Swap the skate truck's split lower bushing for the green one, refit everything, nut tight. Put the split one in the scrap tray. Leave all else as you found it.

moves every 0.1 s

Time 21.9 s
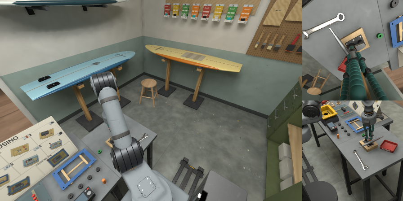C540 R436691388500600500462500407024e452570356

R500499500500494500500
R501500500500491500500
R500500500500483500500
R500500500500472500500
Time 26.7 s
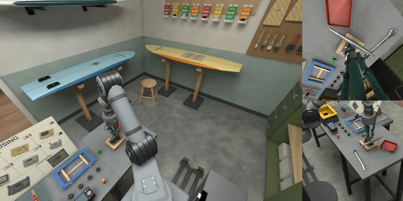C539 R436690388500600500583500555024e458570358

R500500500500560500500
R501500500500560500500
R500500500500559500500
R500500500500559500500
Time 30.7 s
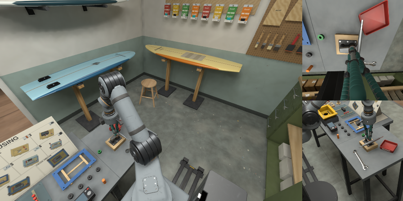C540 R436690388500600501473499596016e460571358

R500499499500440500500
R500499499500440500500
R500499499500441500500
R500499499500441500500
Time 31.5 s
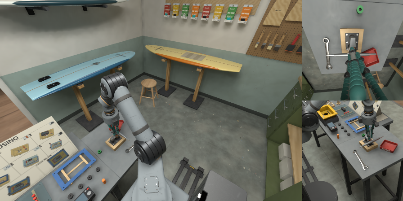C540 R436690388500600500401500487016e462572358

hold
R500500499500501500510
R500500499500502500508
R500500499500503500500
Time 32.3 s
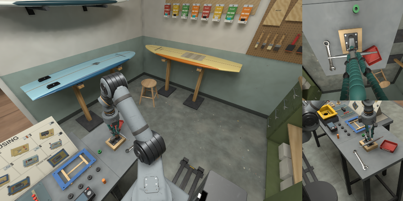C540 R436690388500600500400500503024e462572358

R500500500500542500500
R500500501500553500500
R500500500500558500500
R500500500500560500500
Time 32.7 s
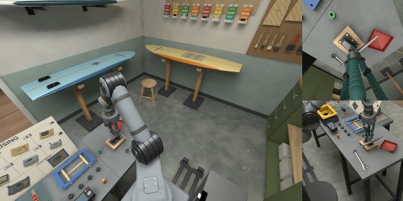C540 R436690388500600500428500569024e461571358

R500499500500560500500
R500499500500560500500
R500500500499559500500
R500501500499559500500
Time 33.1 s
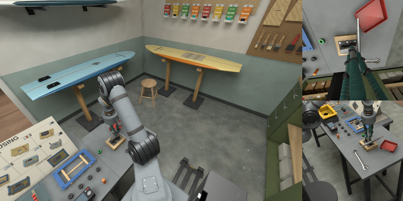C539 R436690388500600500509500600024e459570358

R500500500500560499500
R500500500500560499500
R500500500500559500500e500500500
R500500500500559500500
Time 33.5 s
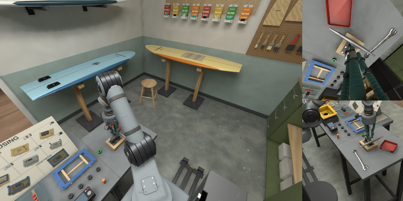C539 R436690388500600500583500555024e458570358

R501500501500560500500
R500500500500560500500
R499500500500559500500
R500500500500559500500
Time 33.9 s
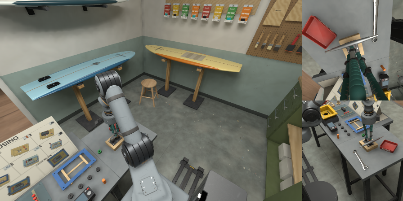C539 R436690388500600500595500470024e457570358

R500500500500560500500
R500500500500560499500
R500500500500559499500
R500500500500559499500
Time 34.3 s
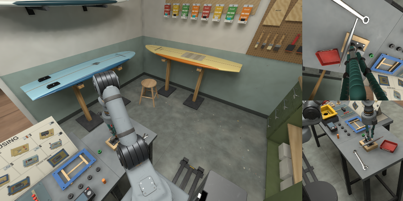C539 R436690388500600500536500407024e455569357

R500500500500559500500
R500500500500555500500
R500500500500535500500
hold
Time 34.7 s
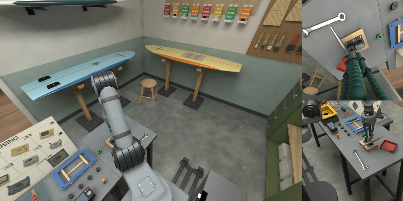C539 R436690388499600500463499407024e453569356

hold
R500500500500500499500
hold
hold
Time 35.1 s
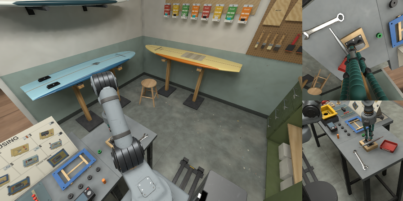C539 R436690388500600500461500408024e453570356

R500500500500498500485
R500500500500497500500
R500500500500495500500
R500499500500491500500
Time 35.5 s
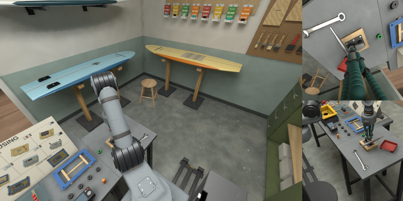C539 R436690388500600500465500406017e453570356

R500499500500482500500
R500499500500472500500
R500499500500460501500
R500499500500450501500
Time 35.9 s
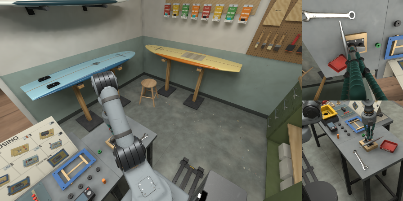C539 R436690388500600499506499400016e454570356

R500499500501445500500
R500499500501444500500
R500499500500444500500
R500499500500444500500
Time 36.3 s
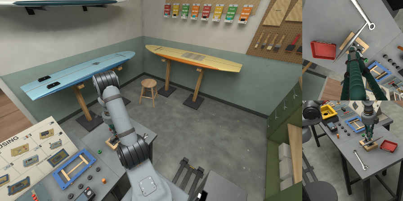C539 R436690388500600500578500437016e455569357

R500499500500444500500
R500499500500444500500
R500499500500445500500e508502502
R500499500500444500500
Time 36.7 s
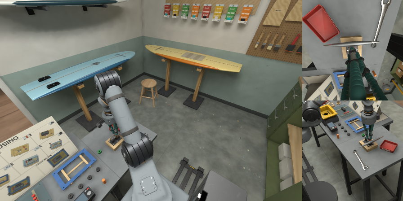C539 R436690388500600500600500506016e457570358

R500499500500444500500
R500499499500444500500
R500499499500444500500
R500499499500444500500
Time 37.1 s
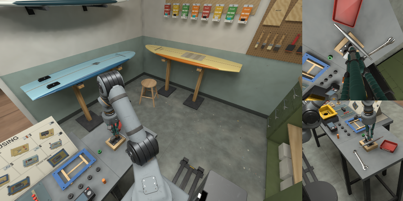C540 R436690388500600500554500584016e459570358

R500499499500444500500
R500499499500444500500
R500499499500444500500
R500499499500445500500
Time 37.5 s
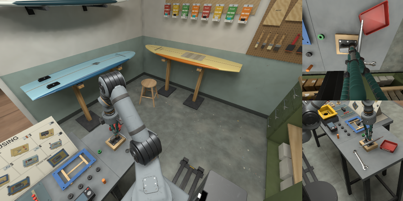C540 R436690388500600500473500596016e460571358

R500499499500445500500
R500499499500444500500
R500499499500444500500
R500499499500444500500
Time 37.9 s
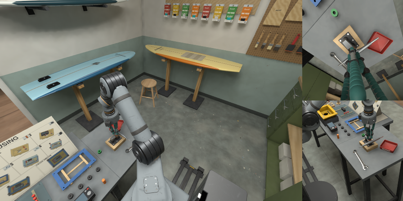C540 R436690388500600500410500544016e461572358

R500499499500444500500
R500500499500448500500
R500499499500467500500
hold
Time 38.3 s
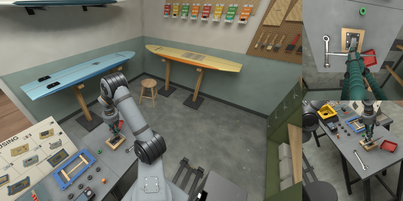C540 R436690388500600500403500476016e462572358

R500498499
R500498499
R500498500
hold
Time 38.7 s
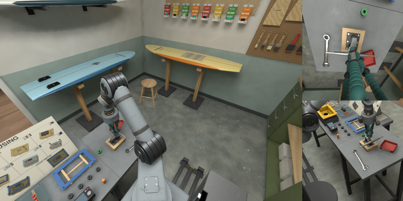C540 R436689388500600500403500475016e462572357

hold
hold
R500493500
R501487500
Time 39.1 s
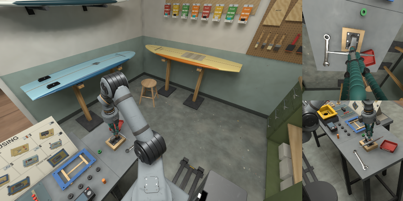C540 R436687388500600500403500475016e463571357

R505484502500503500500
R511486507500508500500
R521494514500516500500
R531503520500523500500
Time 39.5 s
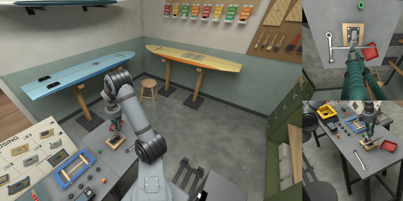C539 R443683392500600500400500492016e468568357

R538510524500527500500
R538514524500528500500
R531523520500524500500
R523533515501517500500
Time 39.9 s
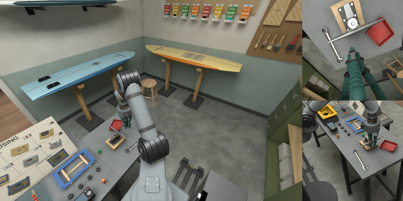C539 R457691401500600499404500530016e475572365

R513543509501510500500
R505546503
R501539501
R499529500
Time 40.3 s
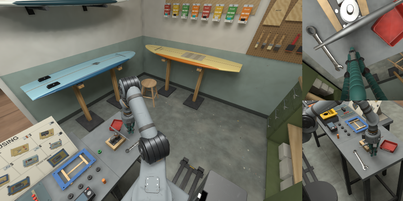C540 R460709403500600500406500535016e474584374

R499519499
R499511499
R500505500
hold
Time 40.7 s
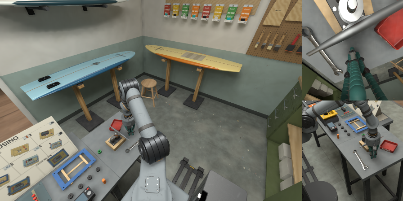C539 R460713403500600500406500535016e473588376

R500500500
hold
R500500500500500500520
R500499500
hold
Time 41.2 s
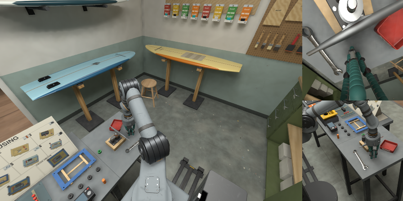C539 R460713403499600500406499535026e473588376

R500498500
R500497500
R500492500
R500486499
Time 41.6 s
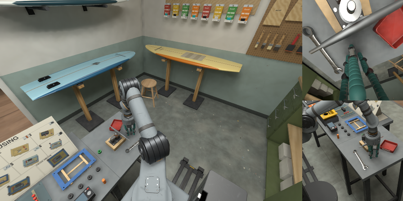C540 R460710403499600500406499535036e473587375

R500474499
R499463499500501499500
R495457497500504499500
R488458493499509500500
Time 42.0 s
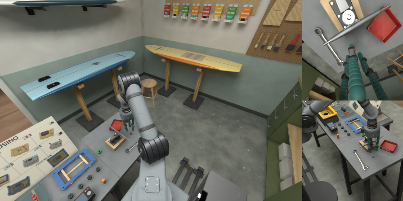C539 R458694402500600501408499539036e475576369

R477465486499516500500
R469473480499523500500
R463482476499527500500
R462488476499527500500
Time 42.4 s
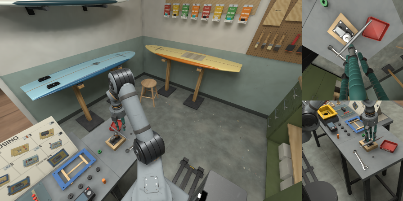C539 R445684393499600500427499568036e470568360

R468496480499523499500
R477503486499518500500
R487515493500510500500
R495523497500504500500e493514507
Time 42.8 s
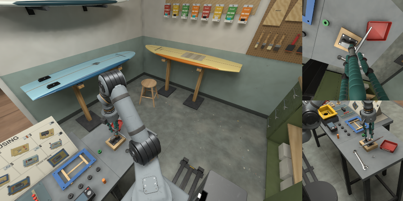C539 R436687388501600500444500583036e461568356

R499522499e497513508
R501514500
R500506500
hold
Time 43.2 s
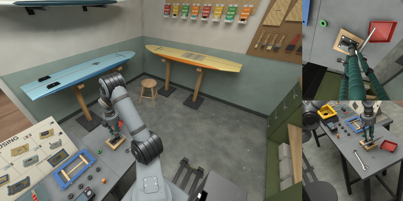C539 R436693388500600500444500583036e460573359

R500500500
hold
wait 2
R500500500500500500478
hold
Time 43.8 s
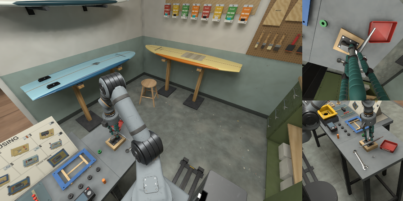C539 R436693388500600500444500583035e460573359

hold
hold
hold
hold
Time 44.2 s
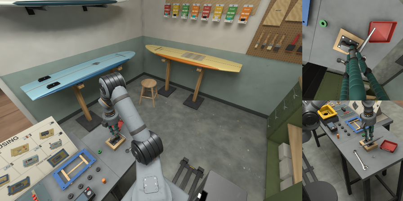C539 R436693388500600500444500583026e460573359

R500496499
R500489499
R498482500500501500500
R495476500500503500500
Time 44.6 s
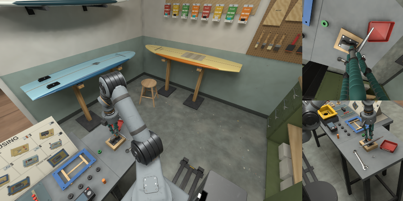C540 R436688388500600500444500583025e461570357

R485480502500509500500
R472492506500517500500
R459503508500523500500
R451508510500527500500
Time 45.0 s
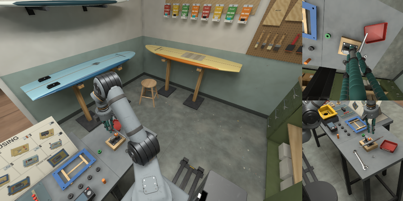C539 R425684390500600500465500594025e455572356

R453514509500528500500
R460525508501524500500
R472537506502516501500
R485546504501509501500
